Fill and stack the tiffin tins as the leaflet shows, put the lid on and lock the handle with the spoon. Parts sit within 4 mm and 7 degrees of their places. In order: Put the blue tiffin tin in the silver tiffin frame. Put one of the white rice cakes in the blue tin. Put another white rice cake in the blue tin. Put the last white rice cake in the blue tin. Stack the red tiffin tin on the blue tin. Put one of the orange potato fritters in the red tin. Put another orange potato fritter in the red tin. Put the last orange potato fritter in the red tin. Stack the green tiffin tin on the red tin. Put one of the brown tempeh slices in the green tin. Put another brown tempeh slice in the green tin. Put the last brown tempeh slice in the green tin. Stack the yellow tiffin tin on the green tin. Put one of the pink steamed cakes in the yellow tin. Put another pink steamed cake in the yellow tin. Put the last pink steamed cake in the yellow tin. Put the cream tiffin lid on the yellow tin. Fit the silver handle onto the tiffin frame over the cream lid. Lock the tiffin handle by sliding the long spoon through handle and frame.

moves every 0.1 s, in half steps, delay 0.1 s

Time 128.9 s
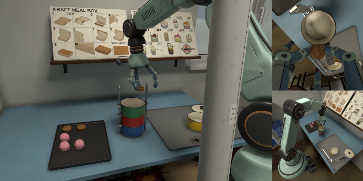C521 R509574446514599496567494574064t500473646i525513648m443533647e551477388

R498580501503500501500
R500574500
R502562499
R502550499
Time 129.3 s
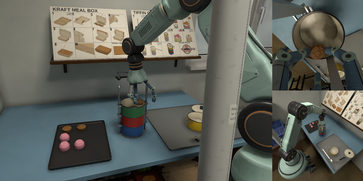C521 R509590446514599497567493574064t500473646i525513648m443533647e548482392

R504540498
R504534498
R500522500
R500516500
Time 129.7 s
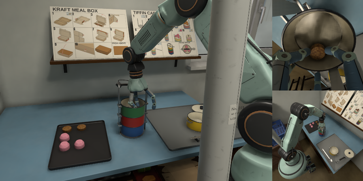C521 R509597446514599497567493574064t500473646i525513648m443533647e546484394

hold
hold
hold
Rt500495500i504502500
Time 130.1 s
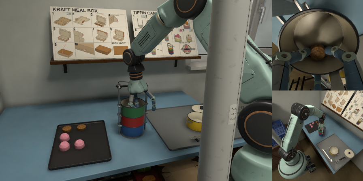C521 R509598446514599497567493574064t500473646i525513648m443533647e546485395

Rt500494500
Ri503502499
Rt500497500i503502499
Rt500499500i502502499
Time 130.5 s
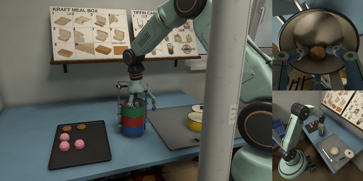C521 R509598446514599497567493574071t500467646i528515647m443533647e546485395

Rt500501500
hold
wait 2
R500484500t500499501i499500500m510494500
R500462500
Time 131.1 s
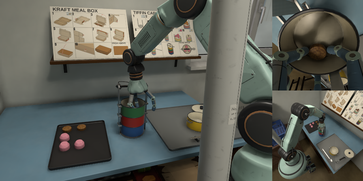C521 R510598446514599497567493574071t500468646i530516647m443533647e546484394

R499430498m510494500
R500406500i499500500m510494500
R500390500m511494500
R498390501m510494500
